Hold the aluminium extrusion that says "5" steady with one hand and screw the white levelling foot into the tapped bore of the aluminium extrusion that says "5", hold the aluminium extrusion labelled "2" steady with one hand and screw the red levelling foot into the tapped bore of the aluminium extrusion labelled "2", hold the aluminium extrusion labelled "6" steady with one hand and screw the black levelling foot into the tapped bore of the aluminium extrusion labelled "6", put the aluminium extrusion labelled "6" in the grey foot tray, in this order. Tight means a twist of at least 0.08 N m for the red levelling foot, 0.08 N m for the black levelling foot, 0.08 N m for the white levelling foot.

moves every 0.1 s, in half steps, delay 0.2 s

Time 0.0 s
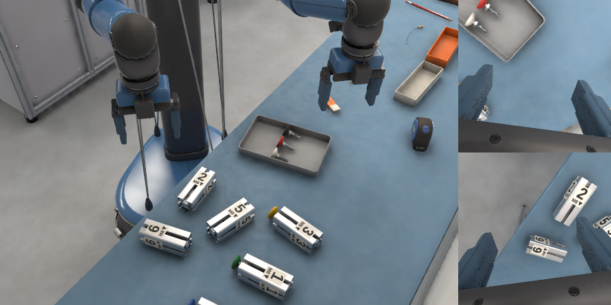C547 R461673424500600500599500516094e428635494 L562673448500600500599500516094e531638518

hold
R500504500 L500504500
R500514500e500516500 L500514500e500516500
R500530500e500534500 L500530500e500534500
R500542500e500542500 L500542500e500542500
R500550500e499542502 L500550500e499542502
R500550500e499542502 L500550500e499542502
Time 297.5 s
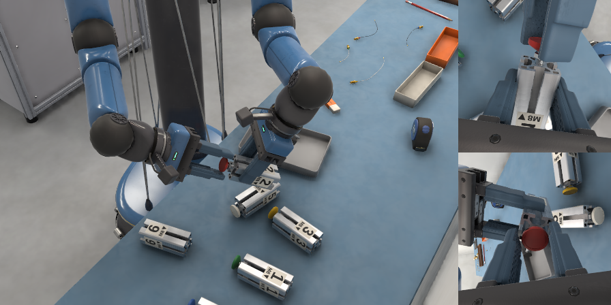C547 R499681411585550514462579452035e426654480 L507687412450586492484500599040e525654495

R499500502403442483500
R499500502400442484500
R500500500400442484500
R501500503400440484500
R500498500400440484500
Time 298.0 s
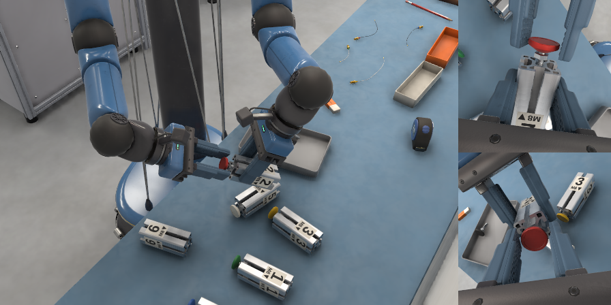C547 R499681411585551514505519402035e426654479 L507687412450586492484500599040e525654495

R500500500400442484500
R500500500400442484500
R499500502400440484500
R499498502400440484500
R500498500400442484500
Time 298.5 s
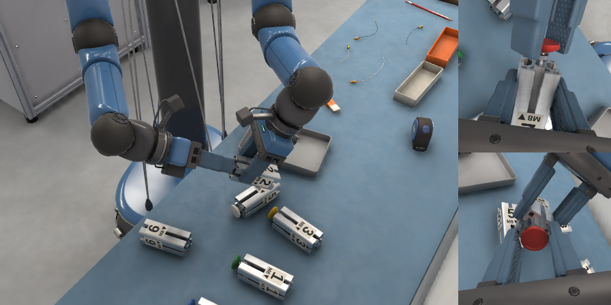C547 R499681411585551514549432446035e426654480 L507687412450586492484500599040e525654495

R500500500400442484500
R500500500400440484500
R500498500402440485500
R500498500400442484500
R499500502400442484500
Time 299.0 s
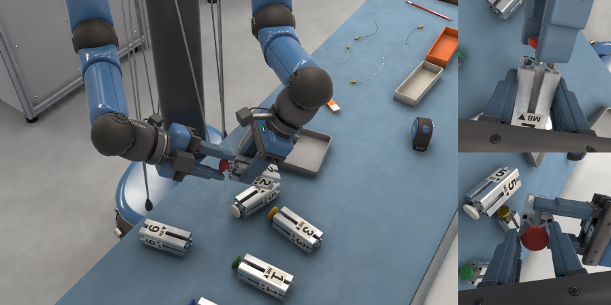C547 R499681411585551513538423551035e426654480 L507687412450586492484500599040e525654495

R499500502400442484500
R499498502400440484500
R499498502400440484500
R500498500400442484500
R500500500400442484500
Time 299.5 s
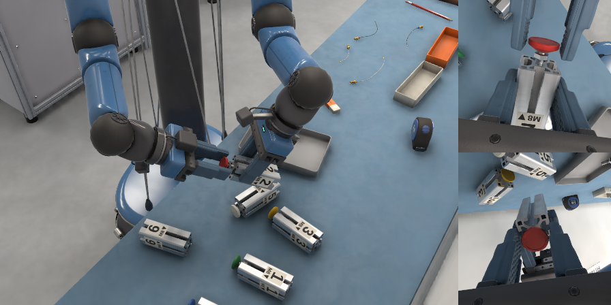C547 R499681411585550513484501599035e426654480 L507687412450586492484500599040e525654495

R502500501400442484500
R502498501400442484500
R499498502400440484500
R499498502406444485500
R500500500442466490500
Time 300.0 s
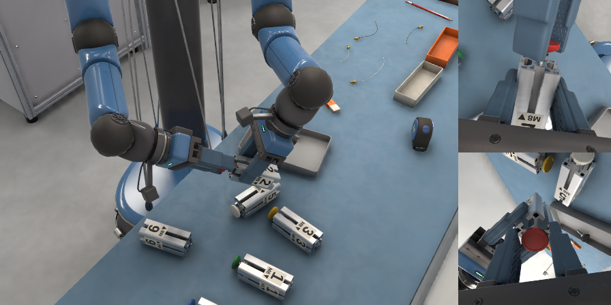C547 R499681411586550513449578535035e426654480 L507687412450586492484500599040e525654495

hold
hold
hold
R499498502500500500492
hold
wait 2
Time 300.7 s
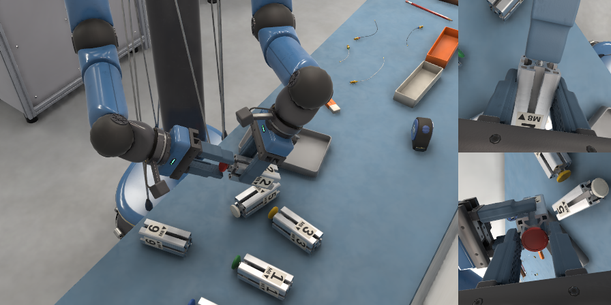C547 R499681411586550514450587495035e426654480 L507687412450586492484500599040e525654495

hold
hold
R500500500523514503500
R500500500564538511500
R500500500591554516500
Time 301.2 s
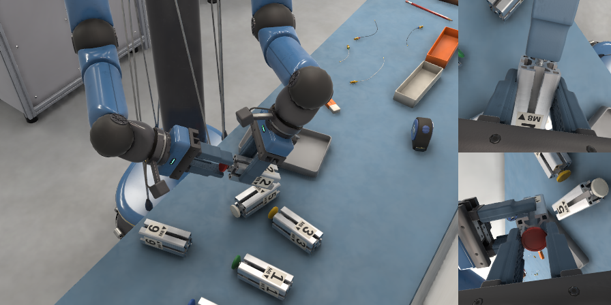C547 R499681411586550514450587495029e426654480 L507687412450586492484500599040e525654495

R499498502597558517500
R499500502600558516500
R502500501600558516500
R500498500600558516500
R500498500600560516500
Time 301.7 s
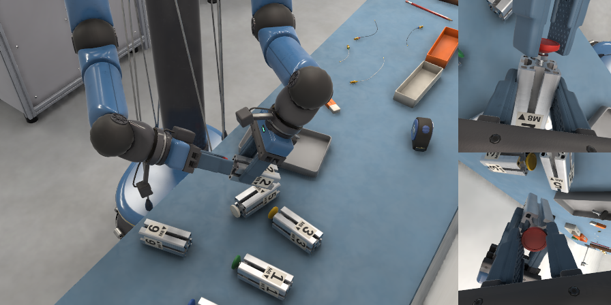C547 R499681411586550514463541583029e426654480 L507687412451587492484500599040e525654495

R500498500599558518500
R500500500600558516500
R502500501600560516500
R500500500600558516500
R500498500600558516500
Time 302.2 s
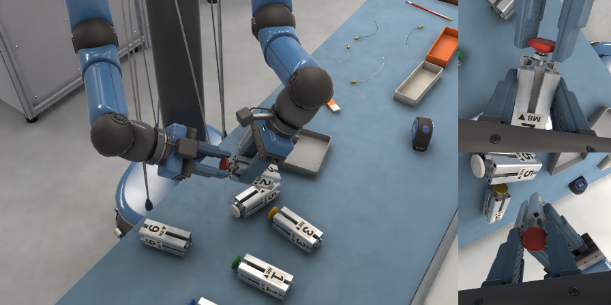C547 R499681411585550514516449585029e426654480 L507687412450587492484500599040e525654494

R500498500599560518500
R500500500599560518500
R500500500600560516500
R500500500600558516500
R500500500600558516500
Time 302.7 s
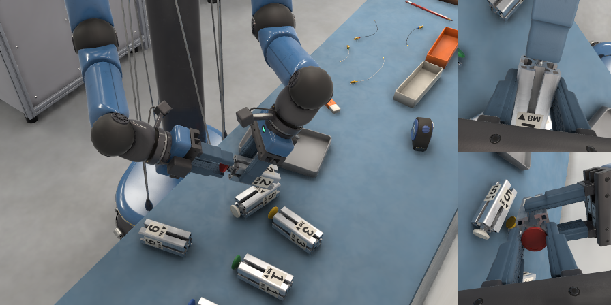C547 R499681411585551514552415491029e427654480 L507687412450586492483500599040e525654495

R500498500600560516500
R500498500600560516500
R500498500600560516500
R500500500600558516500
R500500500600558516500
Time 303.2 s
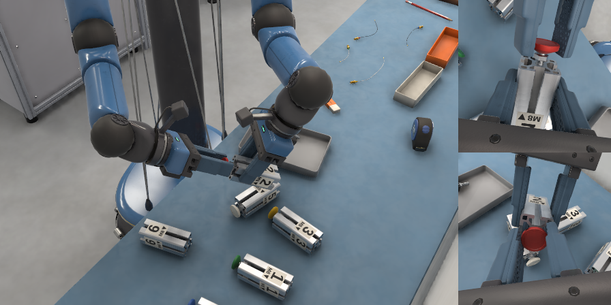C547 R499681411585550514534468412029e427654479 L507687412451587492484500599040e525654495

R500500500599560518500
R500498500599560518500
R502498501600558516500
R502500501577546513500
R500500500536522505500
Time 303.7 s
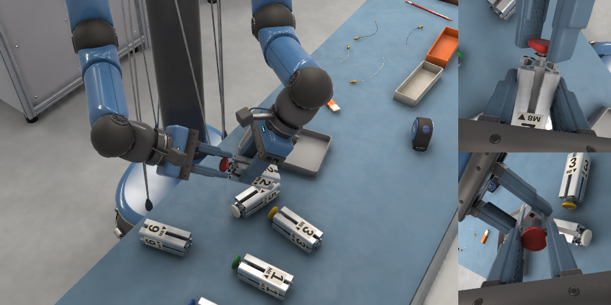C547 R499681411585550514479558422029e426654479 L507687412450586492484500599040e525654495

R499500502508506502500
hold
R499498502500500500500
hold
R500498500500500500506
hold
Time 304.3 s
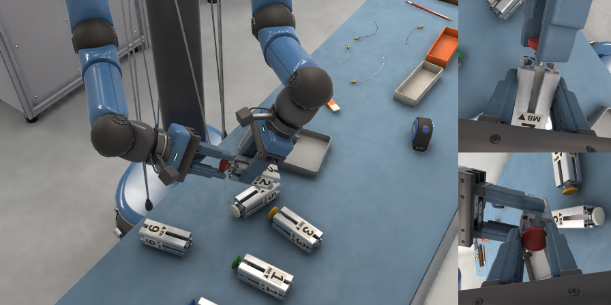C547 R499681411586550514461579453029e426654480 L507687412450586492484500599040e525654495

hold
hold
hold
hold
R501500503477486497500
R501500503436462489500
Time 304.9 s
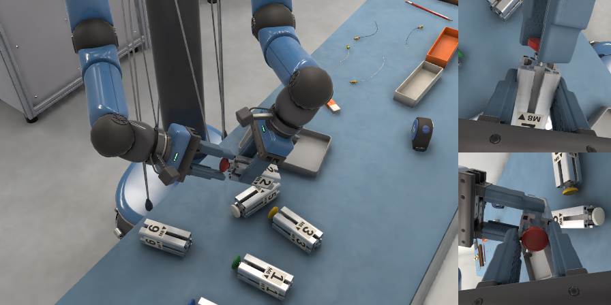C547 R499681411586550514461579453035e426654480 L507687412450586492484500599040e525654495

R499500502409446484500
R500500500403442483500
R500498500400442484500
R499498502400442484500
R499500502400442484500
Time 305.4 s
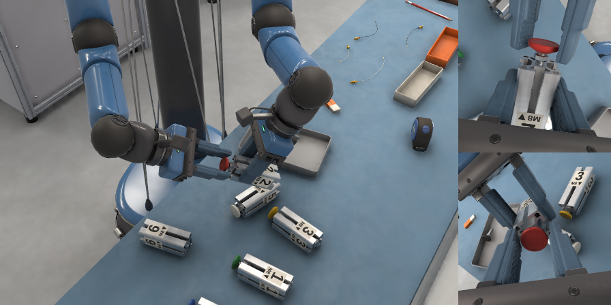C547 R499681411585550515500529404035e427654479 L507687412450586492484500599040e525654495

R499500502400440484500
R500498500400440484500
R500498500400442484500
R499500502398442483500
R499500502400440484500
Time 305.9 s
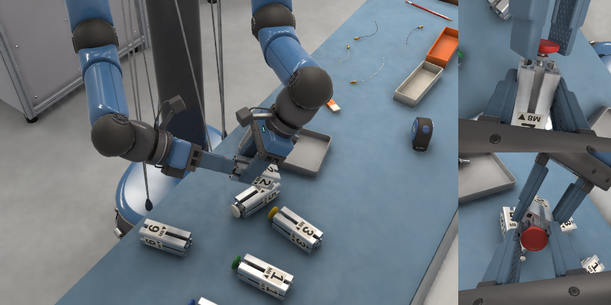C547 R499681411585551514547439436035e427654479 L507687412450586492484500599040e525654495

R500498500400440484500
R500498500401440482500
R499500502401442482500
R500500500400442484500
R502500501400442484500
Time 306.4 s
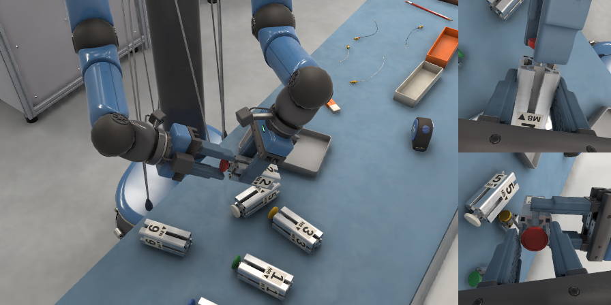C547 R499681411585551514545416531035e427654480 L507687412450586492484500599040e525654495

R501498503400442484500
R499498502400442484500
R500498500400442484500
R500498500400442484500
R499500502400440484500
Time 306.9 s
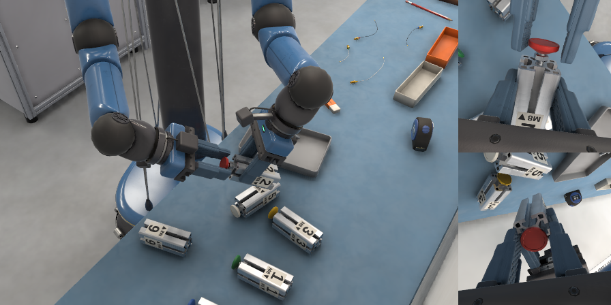C547 R499681411585550513490491599035e426654480 L507687412450586492484500599040e525654495

R499498502400440484500
R500498500398442483500
R500498500398442483500
R499500502400442484500
R499498502423454487500
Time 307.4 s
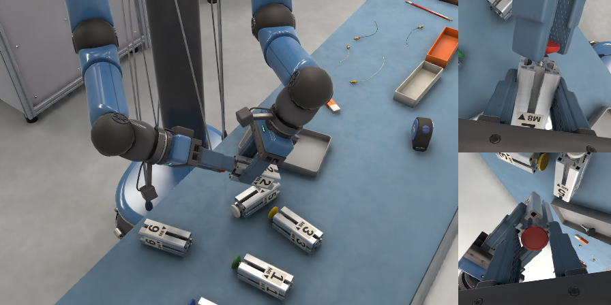C547 R499681411586550513450574545035e426654480 L507687412450586492484500599040e525654495

R499500502465478493500
hold
R500498500498500499500
hold
hold
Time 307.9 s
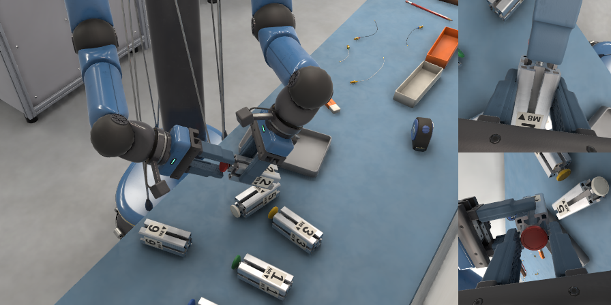C547 R499681411586550514451587495035e426654480 L507687412450586492484500599040e525654495

R501500503502500501491
hold
hold
hold
hold
hold
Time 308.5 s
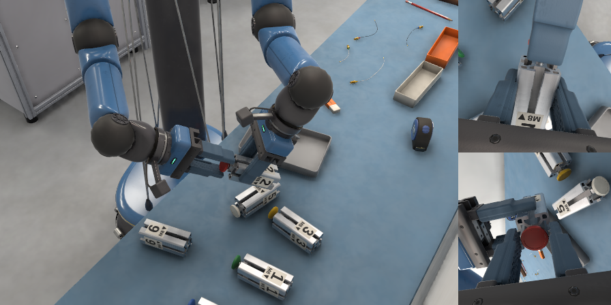C547 R499681411586550514450587495030e426654480 L507687412450586492484500599040e525654495

R500498500522514505500
R500498500562538510500
R500500500589554515500
R500500500598558515500
R500498500600558516500
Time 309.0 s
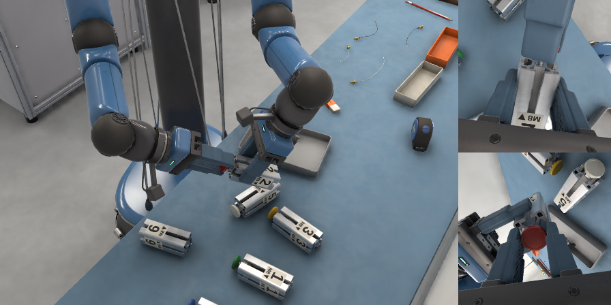C547 R499681411586550514449580532029e426654480 L507687412450586492484500599040e525654495

R499498502602558517500
R499500502600558516500
R499500502600558516500
R499500502602558517500
R499500502601558519500
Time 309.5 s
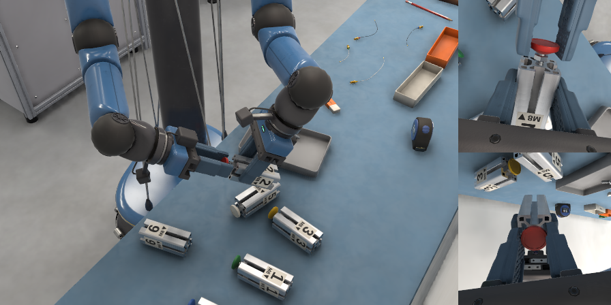C547 R499681411586550513477514596029e426655480 L506687413450587492484500599040e525654495

R499500502599558518500
R499500502600558516500
R499500502602558517500
R499498502600558516500
R501498503600560516500
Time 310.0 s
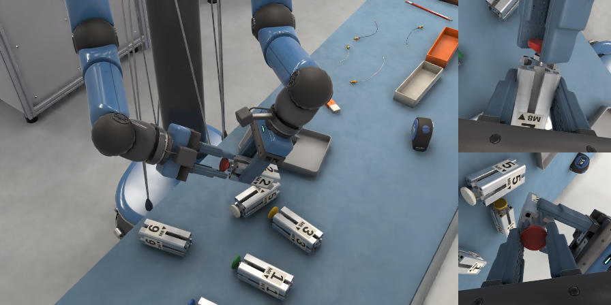C547 R499681411585551514532429563029e427654480 L506687413450586493484500599040e525654495

R501498503600558516500
R501498503600558516500
R501498503600558516500
R501498503600558516500
R501498503600558516500
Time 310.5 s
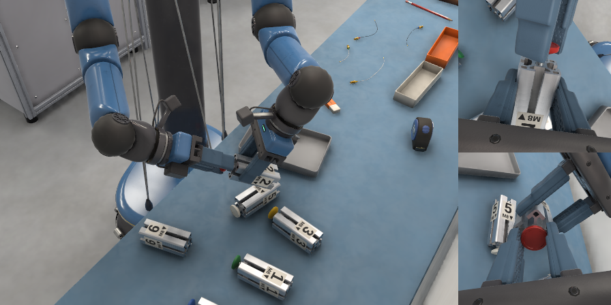C547 R499681411585551514550430449029e427654480 L507687413450586492484500599040e525654495

R501498503600558516500
R501498503600558516500
R501498503602558517500
R501498503602560517500
R501498503600560516500
